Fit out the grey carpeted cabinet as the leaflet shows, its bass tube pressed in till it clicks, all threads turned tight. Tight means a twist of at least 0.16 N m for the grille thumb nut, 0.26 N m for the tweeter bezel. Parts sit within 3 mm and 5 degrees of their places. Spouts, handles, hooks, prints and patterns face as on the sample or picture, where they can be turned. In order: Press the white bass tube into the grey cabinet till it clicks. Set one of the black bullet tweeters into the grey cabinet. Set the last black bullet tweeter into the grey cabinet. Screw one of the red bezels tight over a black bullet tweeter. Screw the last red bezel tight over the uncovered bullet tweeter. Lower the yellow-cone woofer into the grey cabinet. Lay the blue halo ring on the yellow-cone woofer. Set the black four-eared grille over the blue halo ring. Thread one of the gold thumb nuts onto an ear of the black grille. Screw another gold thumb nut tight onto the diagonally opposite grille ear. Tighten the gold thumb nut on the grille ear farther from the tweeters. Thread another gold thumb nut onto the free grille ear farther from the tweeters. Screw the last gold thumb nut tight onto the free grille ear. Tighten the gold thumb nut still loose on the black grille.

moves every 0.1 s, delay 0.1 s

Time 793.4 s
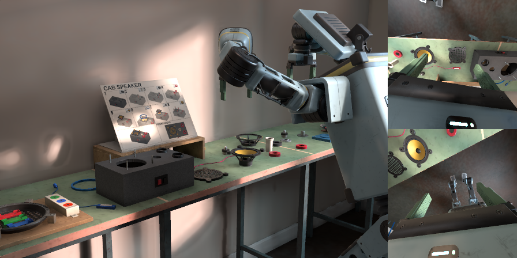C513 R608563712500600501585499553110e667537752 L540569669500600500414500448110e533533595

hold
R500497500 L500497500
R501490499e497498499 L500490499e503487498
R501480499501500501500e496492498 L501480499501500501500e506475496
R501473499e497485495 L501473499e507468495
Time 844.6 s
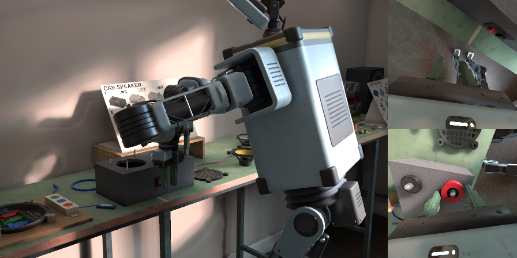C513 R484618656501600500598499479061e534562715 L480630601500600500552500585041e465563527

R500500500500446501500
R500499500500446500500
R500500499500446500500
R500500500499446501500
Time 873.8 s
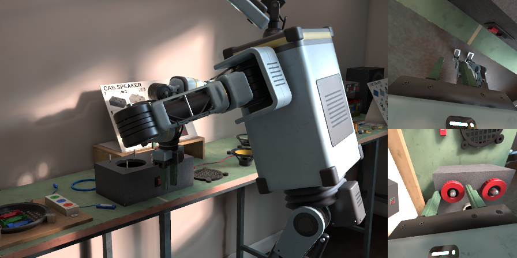C513 R468618673501600500591500459062e534563714 L480630602500600500552500585041e465563527

R500500500499446500500
R500499500499446500500
R500500500500445501500
R500501500500446501500
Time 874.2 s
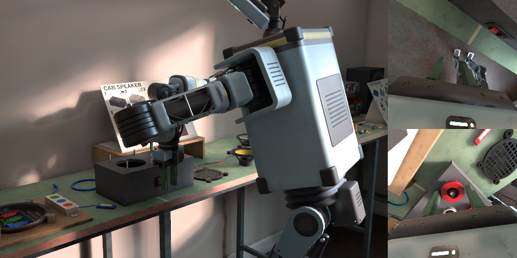C513 R468618673501600500593500537062e534560715 L480630602500600500552500585041e465563527

R500500500499446500500
R500500500499446500500
R500500500499446501500
R500500500500445501500
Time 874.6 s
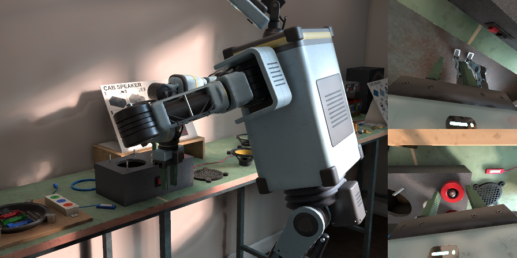C513 R468618673501600500539500592062e533559715 L480630602500600500552500585041e465563527

R500500500500445501500
R500500499499450501500
R500500500499468500500
R500500501500488500500
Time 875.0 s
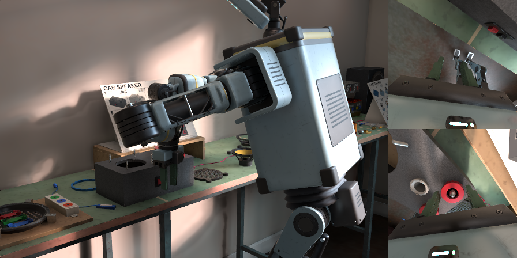C513 R468618673500600499465501594062e533557715 L480630601500600500552500585041e465563527

R500500500
hold
R500500500500502500460
R500500500500509500460
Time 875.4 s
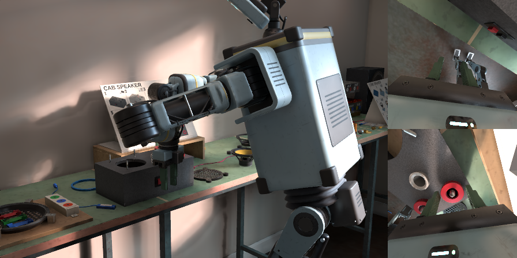C513 R468618673500600500461501592061e533557715 L480630602500600500552500585041e465563527

R500500500500518500460
R500500500501533499490
R500500500501547499490e500506499
R500500500501553499490
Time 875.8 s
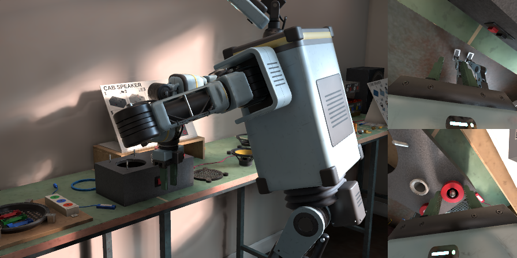C513 R468618673501600500497500600052e533559715 L480630602500600500552500585041e465563527

R500500500501554499500
R500500500501554499500
R500500500501555499500
R500500500501555499500
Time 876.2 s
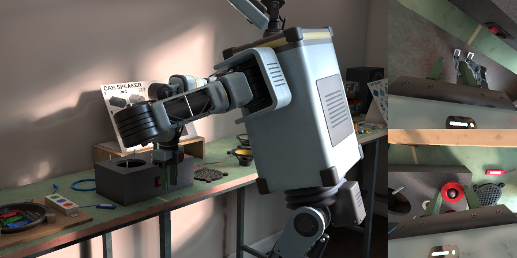C513 R468618673500600499569501572052e534561715 L480630602500600500552500585041e465563527

R500500500501554498500
R500500500501554498500
R500500500501554497500
R500500500501555497500
